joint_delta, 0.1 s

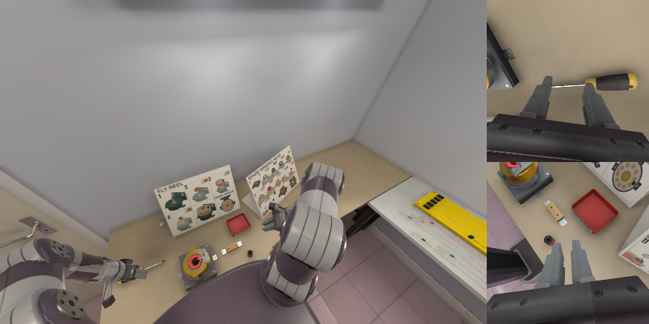R joints 55 6 80 82 53 44 15, 280 -290 186, 30 53 -79, 87 -49 0, 16. L joints 26 32 62 73 36 19 -85, 375 294 100, 5 -18 -98, 42 90 -15, 47. Torso joints 863. Base. Camera 15 -38 944, 65 -33 -69, -45 -89 0

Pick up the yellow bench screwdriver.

R506500502499503500496500 L474542473469396502445500 B500500500
